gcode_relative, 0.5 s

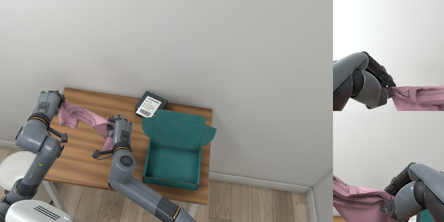R 582 47 284, 51 60 -62, 84 -17 52, 1, tips 19 38 123, 24 55 125, 6 54 125, -13 49 121. L 557 222 372, 60 10 -79, -78 -14 -61, 0, tips 15 -47 120, 24 -56 125, 6 -53 124, -13 -48 121. Base. Camera -51 -246 1323, 58 8 -81, 25 -97 8

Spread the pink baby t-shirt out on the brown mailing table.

T1 G91 G1 X2.3 Y10.9 Z-38.1 A14.4 B3.5 C-2.2 S0.0
T2 G91 G1 X6.9 Y-17.4 Z3.6 A-0.1 B-0.1 C9.4 S0.0
